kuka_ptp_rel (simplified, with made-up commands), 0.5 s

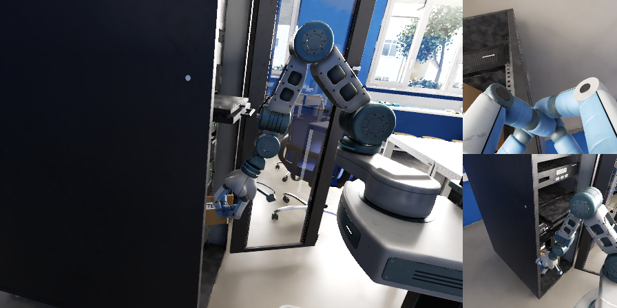R joints 67 -76 39 134 -5 -17 -28, 487 -70 719, 39 14 -91, 73 55 40, 0, tips 0 9 130, 6 0 143, 0 11 150, -6 0 143. Torso joints 541. Camera 366 597 1155, 16 -93 -32, -98 -20 10

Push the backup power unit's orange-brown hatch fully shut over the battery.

PTP_REL {A1 7.17, A2 7.06, A3 23.54, A4 -12.73, A5 -9.54, A6 -12.93, A7 -6.72}
SET_middle({middle_x 0.0, middle_y -2.5, middle_z 2.5})
